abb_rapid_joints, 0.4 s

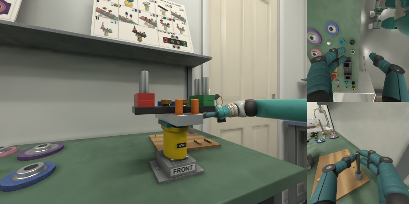R joints 39 71 -9 75 149 -60 6, 590 -357 94, 50 85 -18, 86 -50 0, 9, tips 0 -14 145, 12 13 147, -12 12 147. L joints 141 89 -78 131 129 -96 73, 317 207 235, 1 -1 -100, -100 3 -1, 56, tips 0 37 146, 12 -36 147, -12 -36 147. Torso joints 409. Base. Head -18 0. Camera 185 -28 161, 95 -31 0, -31 -95 0
T_ROB_R: MoveAbsJ [38.8,71.5,-9.4,75.0,148.7,-60.3,5.9], vmax, fine, tool0;
T_ROB_R: g_MoveTo 8.8;
T_ROB_R: Set_thumb [0.0,-13.6,145.2];
T_ROB_R: Set_index [11.5,12.5,146.5];
T_ROB_R: Set_middle [-11.5,12.0,146.9];
T_ROB_L: MoveAbsJ [141.1,89.3,-77.7,131.5,128.9,-96.3,73.4], vmax, fine, tool0;
T_ROB_L: g_MoveTo 56.2;
T_ROB_L: Set_thumb [0.0,37.2,145.5];
T_ROB_L: Set_index [11.5,-36.1,146.7];
T_ROB_L: Set_middle [-11.5,-36.1,146.8];
Set_torso [409.0];
Set_base [0.0,0.0,0.0];
Set_head [-18.0,0.1];

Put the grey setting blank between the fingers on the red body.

T_ROB_R: g_MoveTo 0.0;
T_ROB_R: Set_thumb [0.0,-9.7,144.2];
T_ROB_R: Set_index [11.5,7.5,146.5];
T_ROB_R: Set_middle [-11.5,7.4,145.5];
T_ROB_L: g_MoveTo 56.4;
T_ROB_L: Set_thumb [0.0,37.1,145.6];
T_ROB_L: Set_index [11.5,-36.5,146.8];
T_ROB_L: Set_middle [-11.5,-36.4,146.8];
Set_head [-17.9,0.1];
